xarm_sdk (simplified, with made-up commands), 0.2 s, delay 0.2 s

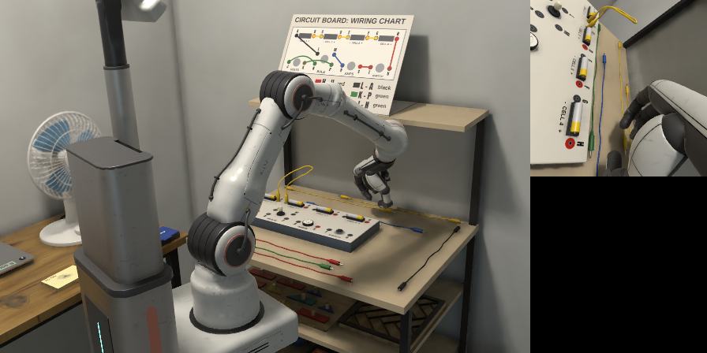R 722 145 822, 29 -6 -96, 22 97 1, 25, tips 24 34 155, 24 99 156, 9 62 105, -14 57 94, -30 55 85. Camera -537 -967 1519, 56 75 -34, 79 -61 -5
arm.set_servo_cartesian([722.3, 145.4, 821.6, 179.4, 17.1, 166.9])
arm.set_gripper_position(158)
arm.move_thumb(23.7, 33.9, 155.0)
arm.move_index(23.5, 99.1, 156.3)
arm.move_middle(9.0, 62.2, 105.4)
arm.move_ring(-13.7, 56.8, 94.1)
arm.move_little(-29.8, 55.4, 84.5)

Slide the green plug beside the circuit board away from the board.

arm.set_servo_cartesian([722.2, 146.5, 816.2, 179.5, 18.1, 168.7])
arm.set_gripper_position(159)
arm.move_thumb(23.7, 33.8, 155.0)
arm.move_index(24.0, 99.8, 156.3)
arm.move_middle(9.0, 62.2, 105.2)
arm.move_ring(-13.8, 56.9, 93.7)
arm.move_little(-29.9, 55.6, 83.8)
